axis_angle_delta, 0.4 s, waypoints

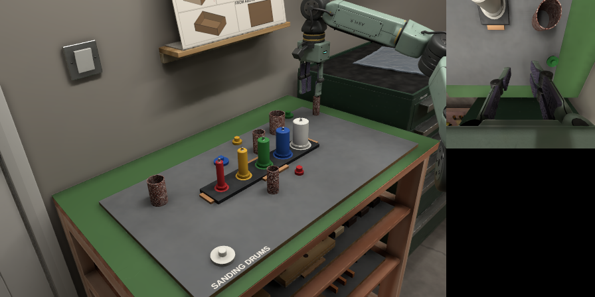R 753 -198 145, 0 1 -100, 100 0 0, 37. Base. Camera 44 733 579, 69 -54 -48, -65 -76 -7

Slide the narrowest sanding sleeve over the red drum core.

position: 4.6 -9.0 -3.2; rotation: -0.83 -0.55 -0.09 0.5
base: 0.0 0.0 0.0
